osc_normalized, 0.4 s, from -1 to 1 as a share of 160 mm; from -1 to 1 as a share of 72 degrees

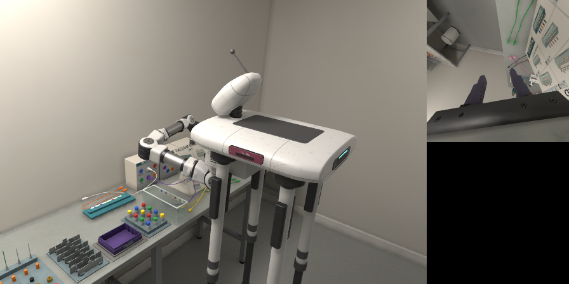R 554 -373 304, -38 -62 -69, 87 1 -49, 50. Base. Camera -477 1011 966, 56 -75 -35, -79 -61 6

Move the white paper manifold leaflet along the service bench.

[0.000, 0.000, 0.000, 0.000, 0.000, 0.000, 0.10, 0.064, -0.212, 0.009]
